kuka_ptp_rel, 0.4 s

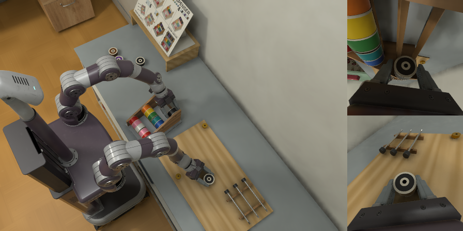R joints 11 26 68 73 -123 48 -13, 471 -413 29, 42 -72 -56, -87 -50 0, 55. L joints -12 23 42 75 59 38 -120, 500 -26 122, 13 -57 -81, 99 11 8, 64. Torso joints 639. Base. Camera 86 -603 1548, 26 35 -90, 83 -55 2

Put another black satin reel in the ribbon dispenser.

R: PTP_REL {A1 -0.68, A2 -13.37, A3 -1.41, A4 8.87, A5 1.50, A6 -10.75, A7 2.44}
R: GRIP(45.9)
L: PTP_REL {A1 1.73, A2 -5.34, A3 -4.58, A4 5.08, A5 -12.55, A6 2.24, A7 8.35}
L: GRIP(68.9)
